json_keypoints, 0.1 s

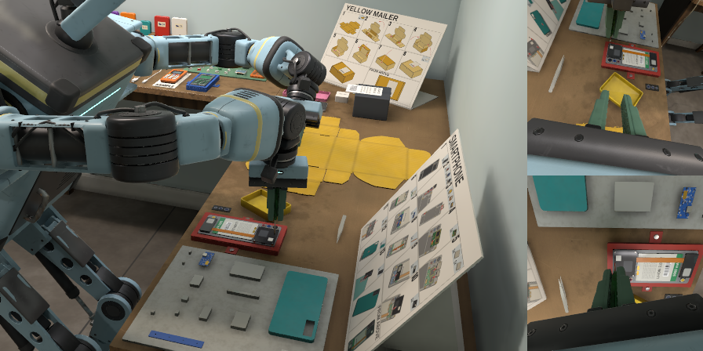R 549 -14 79, 1 0 -100, -97 -24 -1, 8. L 529 181 127, -4 -72 -70, -100 6 0, 20. Base. Camera 728 -940 676, -19 86 -48, 97 24 4
{"right": {"points": [548.5, -13.8, 198.8, 562.8, -10.7, 78.9, 535.9, -17.4, 78.7]}, "left": {"points": [534.0, 266.6, 210.3, 509.0, 181.8, 126.7, 549.2, 179.4, 126.8]}, "base": [0.0, 0.0, 0.000]}

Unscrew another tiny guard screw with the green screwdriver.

{"right": {"points": [549.3, -26.1, 198.6, 559.8, -28.5, 78.7, 540.6, -23.1, 78.5]}, "left": {"points": [534.2, 266.2, 210.7, 509.2, 181.5, 127.1, 549.5, 179.0, 127.2]}, "base": [0.0, 0.1, 0.000]}
